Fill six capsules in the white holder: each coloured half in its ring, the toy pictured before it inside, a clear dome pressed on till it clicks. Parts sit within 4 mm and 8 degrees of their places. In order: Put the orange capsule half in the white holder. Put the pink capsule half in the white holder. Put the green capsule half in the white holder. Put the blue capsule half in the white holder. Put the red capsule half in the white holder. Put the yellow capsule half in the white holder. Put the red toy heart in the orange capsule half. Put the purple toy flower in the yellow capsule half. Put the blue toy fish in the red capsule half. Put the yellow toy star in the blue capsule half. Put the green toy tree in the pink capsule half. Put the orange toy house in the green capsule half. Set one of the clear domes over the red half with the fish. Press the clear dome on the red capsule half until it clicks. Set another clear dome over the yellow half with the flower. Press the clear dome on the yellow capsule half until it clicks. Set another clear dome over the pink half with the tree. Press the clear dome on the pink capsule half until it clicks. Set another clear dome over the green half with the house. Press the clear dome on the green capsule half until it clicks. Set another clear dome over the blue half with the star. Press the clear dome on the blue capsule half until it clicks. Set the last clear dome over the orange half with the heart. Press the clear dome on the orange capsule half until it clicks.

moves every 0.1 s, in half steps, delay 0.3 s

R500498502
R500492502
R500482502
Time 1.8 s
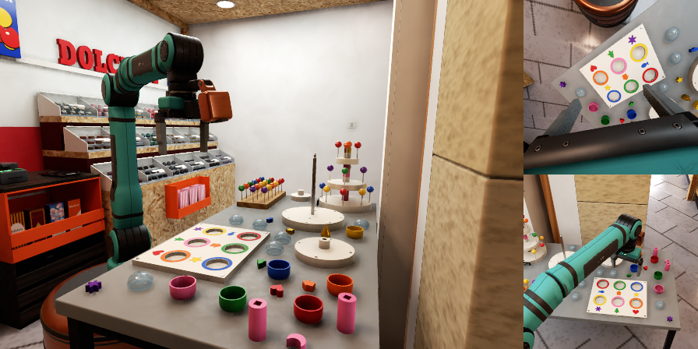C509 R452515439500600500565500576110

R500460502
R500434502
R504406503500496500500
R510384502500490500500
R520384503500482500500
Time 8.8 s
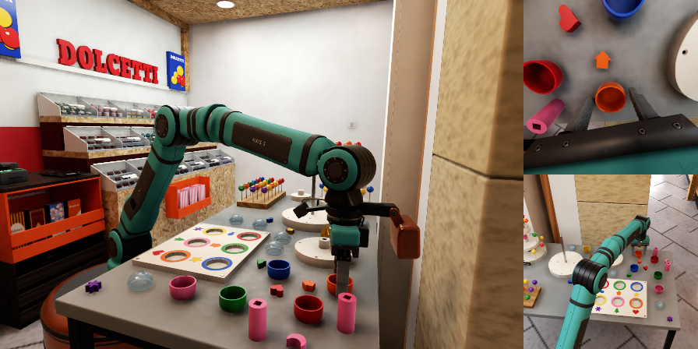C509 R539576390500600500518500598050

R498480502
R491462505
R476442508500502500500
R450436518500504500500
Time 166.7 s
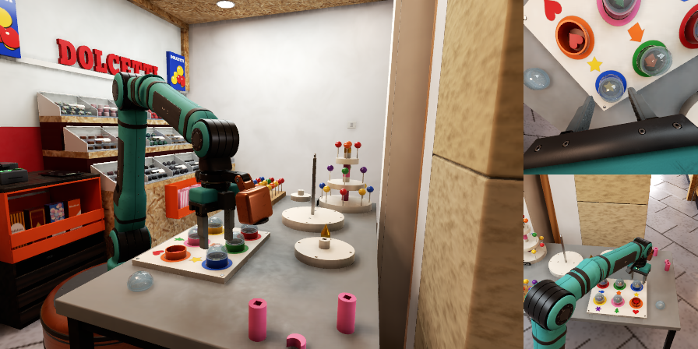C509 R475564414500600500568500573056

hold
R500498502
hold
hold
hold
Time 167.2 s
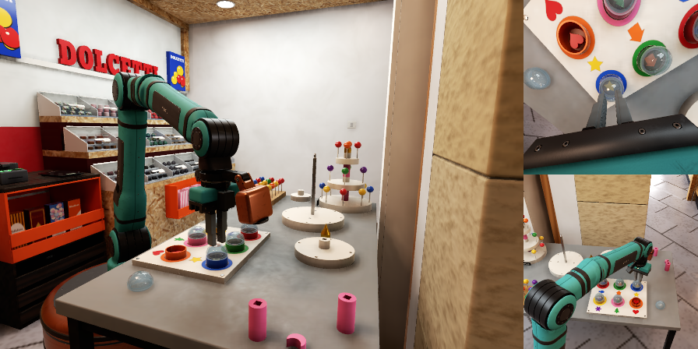C509 R475564414500600500568500573016

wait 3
R499506504
R501514506
R501524506
R499528506
R499534504
R499540504
hold
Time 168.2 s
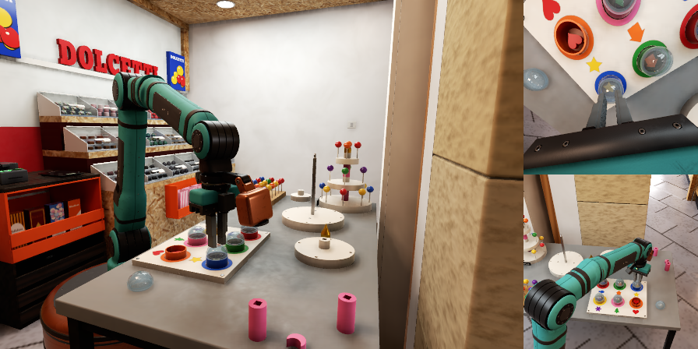C509 R475565414500600500568500573016

hold
R500526502
R500514502
R500496502
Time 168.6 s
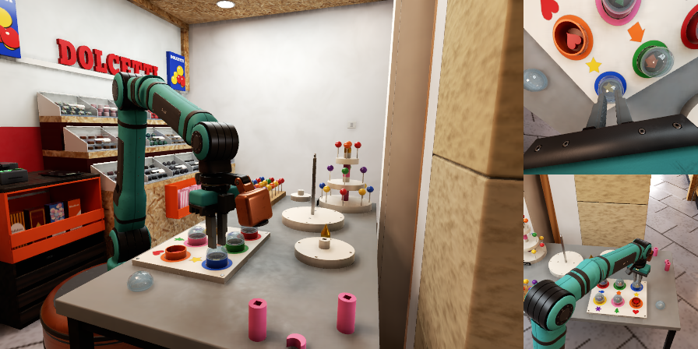C509 R475565414501600499568500573016

R496478501
R479462493
R455452480
R423466461
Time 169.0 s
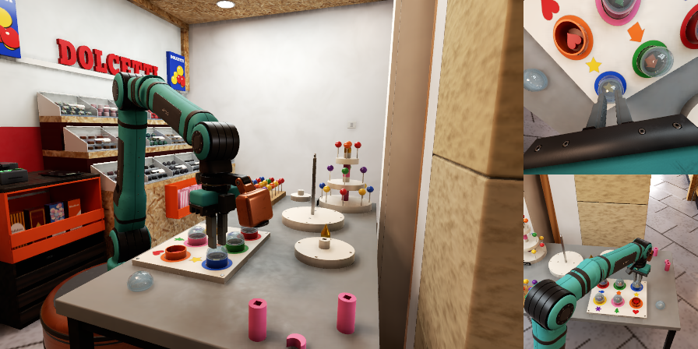C509 R476565414500600500568500573016

R396490445500500500540
R379514434500500500540
R370526428500500500540
R373530431498500502520
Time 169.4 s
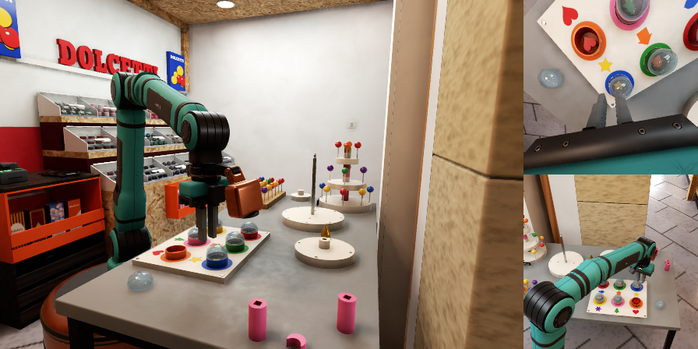C509 R469560411500600500568500573016

R385532437
R410530453
R438526468
R466518484
